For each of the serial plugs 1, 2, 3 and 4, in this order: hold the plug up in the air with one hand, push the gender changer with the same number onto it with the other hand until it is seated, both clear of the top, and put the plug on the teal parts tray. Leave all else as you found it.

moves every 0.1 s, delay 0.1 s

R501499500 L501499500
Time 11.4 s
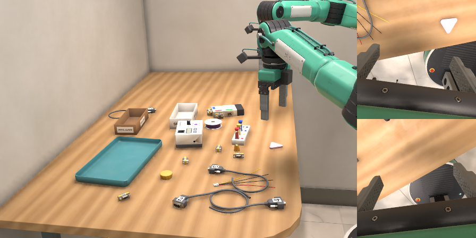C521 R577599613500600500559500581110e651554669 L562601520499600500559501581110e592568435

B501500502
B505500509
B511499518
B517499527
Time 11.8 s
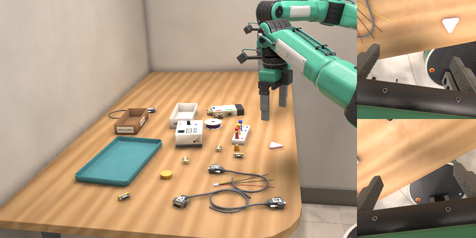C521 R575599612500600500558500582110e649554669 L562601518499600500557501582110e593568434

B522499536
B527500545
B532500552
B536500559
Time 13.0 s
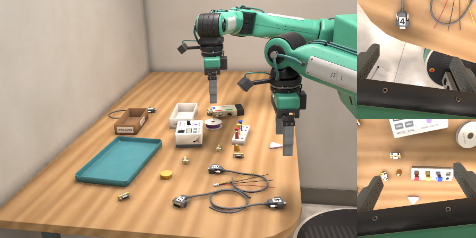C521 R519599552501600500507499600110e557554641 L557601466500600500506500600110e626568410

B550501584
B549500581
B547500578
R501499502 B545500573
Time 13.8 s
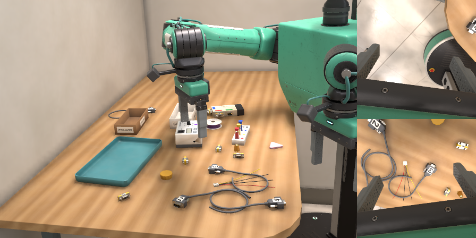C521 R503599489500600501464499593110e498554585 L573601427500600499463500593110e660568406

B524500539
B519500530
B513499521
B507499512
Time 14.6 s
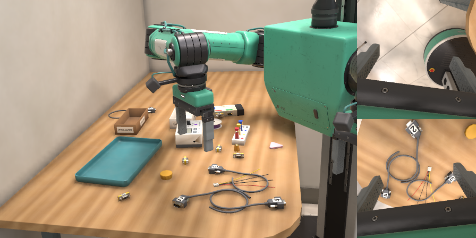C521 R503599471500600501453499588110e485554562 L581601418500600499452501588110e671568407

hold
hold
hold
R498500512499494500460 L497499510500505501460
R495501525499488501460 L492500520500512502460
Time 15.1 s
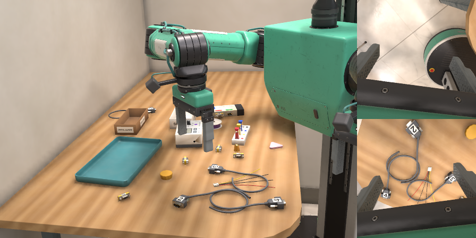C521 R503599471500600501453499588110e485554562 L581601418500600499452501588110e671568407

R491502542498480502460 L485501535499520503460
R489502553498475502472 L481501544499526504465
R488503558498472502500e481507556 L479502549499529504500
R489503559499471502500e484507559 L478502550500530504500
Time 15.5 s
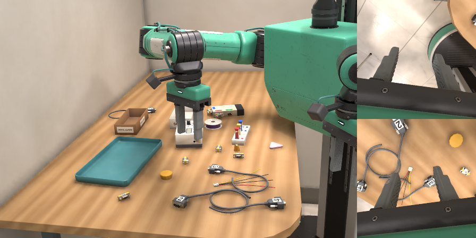C521 R500600486498600498432500574050e478556577 L575602430496600499477500597048e666562406

R489503559499470502500e488509559 L478502550500531505500
R488503558498470501500e492511560 L478502550501531505500
R488503559498470501500 L478502551501530505500
R488503559498471501500 L478502551502530504500
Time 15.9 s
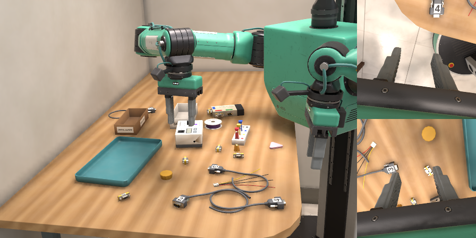C521 R495602510497600494408500539050e473560603 L566603450491600502520500598048e653550404

R488503559498471500500 L478502551502530504500
R488503558498471500500 L478503550503531504500
R488504558498471500500e514512564 L478503550503531504500
R489504558498471500500 L478502550504530504500
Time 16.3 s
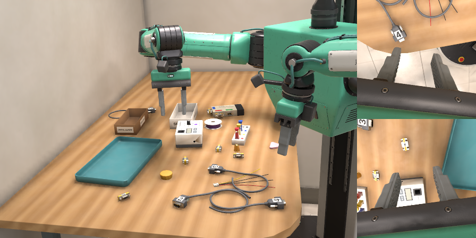C521 R489603534500599489400500498050e474566630 L557605471488599509560500580048e633541405

R489503558498471500500 L478502550504530503500
R489503557498470499500 L478503550504531503500e443492514
R488503557498470499500 L478503550504531503500e442495517
R488503557499471499500 L479504550504530502500e442500519
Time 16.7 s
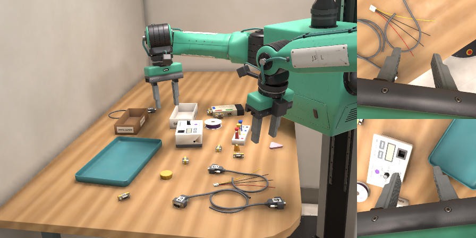C521 R484605558506599487410500457050e483571656 L548606491491598518588500547048e610535409

R489503557499471499500 L479507550505529501500e440507522
R489503557499470498500 L480513549504528501500e441512524
R489503557499470498500 L485525542503522501500e447518522
R488503557499471498500 L491535534503515501500e456521520
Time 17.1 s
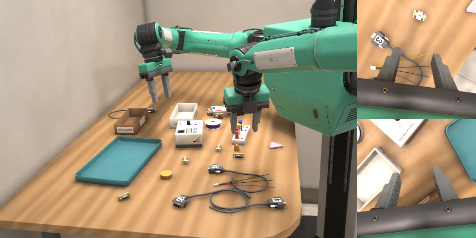C521 R478607582514598488436500423050e497574675 L539610512499597526600499506048e585537418

R489502556499471498500 L496534521502507501500
R489502556499470498500 L500525511
R489502556500470498500 L501513503500500501500
R489503556501471498500
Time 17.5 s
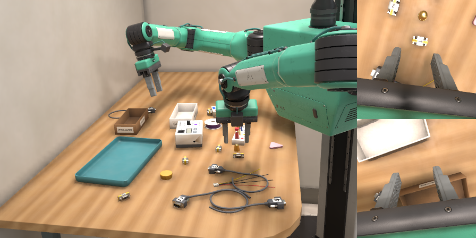C521 R473608606521597493473499404050e509574687 L536623522503596529600500492048e571544425

R488505557501471498500
R488508555501471498500
R488520547501475498500
R488531536501480499500
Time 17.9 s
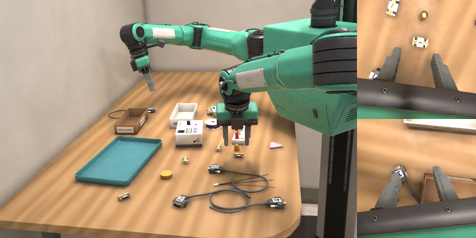C521 R468611630526597503514499401050e518574694 L536624522502596528600500492048e571544425

R491533520501488500500
R495526507501495500500
R499514500
hold
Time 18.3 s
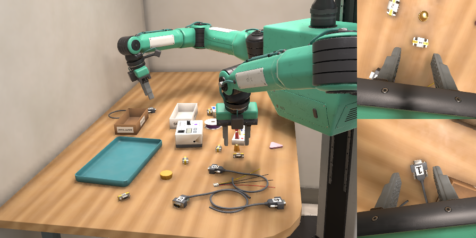C521 R464623640527596509533500406050e521574695 L536624522502596528600500492048e571544425

hold
R501499499
hold
hold
R502498499 L502499500
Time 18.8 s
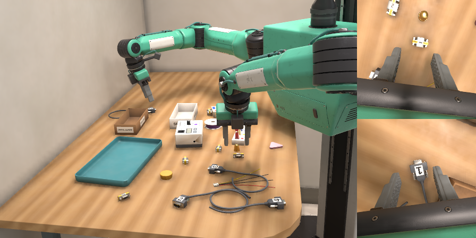C521 R463625640526596509533500406050e520574695 L536624522502596528600500492048e571544425

hold
R502498499 L502499499
hold
hold
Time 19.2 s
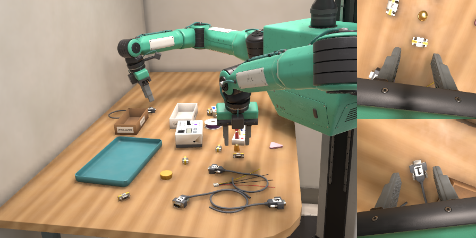C521 R464624640526596509533500406050e521574695 L536624522502596528600500492048e571544424

hold
R498504498502499494500 L503507502
R496511497504498488500 L505516504
R496520496506497485500 L505524506
R499524498506497485500 L504526507500499500500e487510508
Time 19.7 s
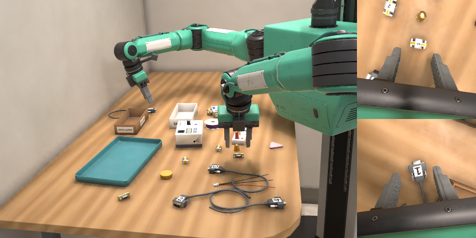C521 R463627639534593512534500406050e516576692 L537627523502596529600500492048e570546425

R504521500504498490500e485505489 L504521507e488508508
R507515502 L503514504e492506505
R506506501 L502506502
hold
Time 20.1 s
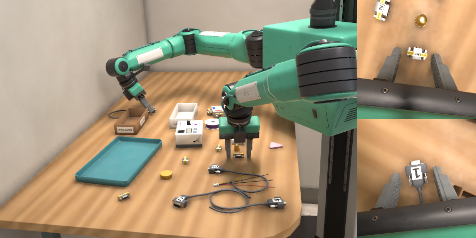C521 R463636639547586518537500407050e510578688 L538636526502596529600500493048e565549428

hold
R501498500500500500460 L501500499500500500460
R501498500500500500460 L501499500500500500460
R501499500500500501460 L501499500500500500460
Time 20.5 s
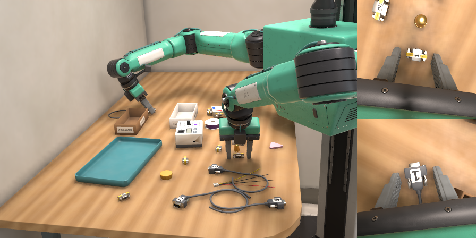C521 R464636639547586519537500407045e510578688 L538636526502596529600500493042e565549428

R501499500500500501490 L501500500500500500490
R501499500500500500490 L501500499500500500490
R501499500500500500490 L501499499500500500490
hold
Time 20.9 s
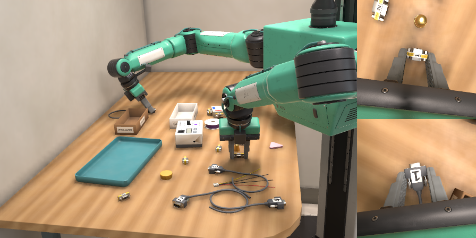C521 R464636639546587518537500407032e510578688 L538636526502596529600500493030e565550428

hold
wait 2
R501487500499500503500 L501488500
R501474500498500506500 L501474500500500501500
R502456500496500510500 L499456500500499501500e513478497
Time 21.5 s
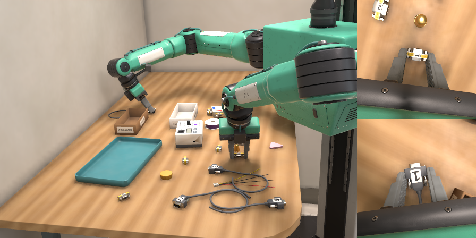C521 R464635639545587518537500407032e511578689 L538635526503596529600499493030e565549428

R502448499495500512500 L497447501e514475499
R502460500496500509500 L496460501501499500500e509483501
R501479499498500504500 L495481501501499500500
R500491499500500501500 L495494500500498500500
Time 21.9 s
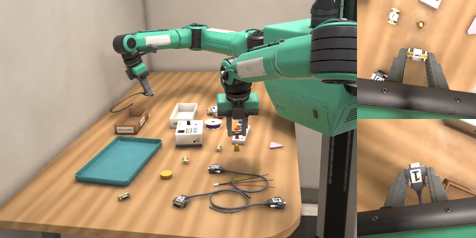C521 R464617639532594512537500407032e517575693 L537617526501596529600501494030e571540427

R500493499500500501500 L495495500
R502492499500501502500 L496494501500499500500
R502491499499501502500 L497494501501499500500
R501491499499500502500 L497494501500498500500
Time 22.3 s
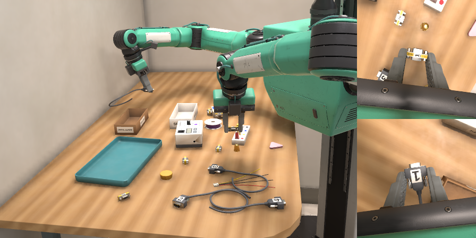C521 R464614639530595512536500407032e517574693 L534615526501596529600500496030e570539428

R501492499 L496494500
R501492499500500502500 L496494501500499500500
R501492499 L496495501501499500500
R501492499499501502500 L496495500500498500500
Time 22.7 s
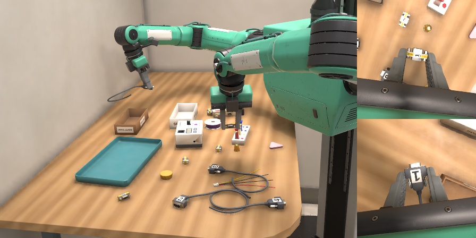C521 R464611639528595511536500407032e518574693 L532613527500596529600500498030e570538428

R501492499499501502500e500499500 L496495500
R501491499499500502500e500499500 L496494501500499501500
R501491499e499499499 L496494501500499501500
R502492499500500502500e499499499 L496494500500498500500
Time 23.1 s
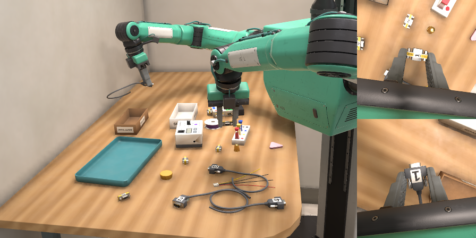C521 R463608639525596509536500407032e518574694 L530611527500596529600500500030e570537429

R502492499e500500500 L497494500
R502492499499501502500e500500500 L497494501500499500500
R501484488499506502500e497483497 L482492503500495500500e499500502
R502472472499514503500e490472492 L460487506500489500500e486496517
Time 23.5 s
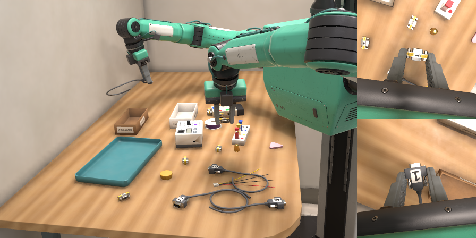C521 R464605638523597509535500406032e519573694 L528608527499596529600500502030e569536430

R501467452500525501500e481460484 L444484509500485500500e480493525
R502468434501536498500e472450476 L439484510500484501500e477494530
R503467420501544495500 L439484510500484501500e477496530
R505474414502549493500 L440484509500483501500e477497532
